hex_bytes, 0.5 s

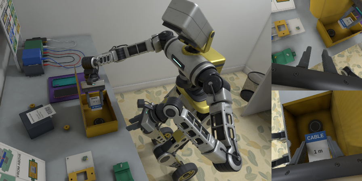R -154 732 723, 15 88 -44, -94 0 -33, 53. L 23 646 529, -67 72 19, 27 0 96, 30. Base. Camera 817, 4 66 75, 100 -7 0

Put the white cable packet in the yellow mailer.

6AF803A6B80080080097D800800800800800800BB1800800800
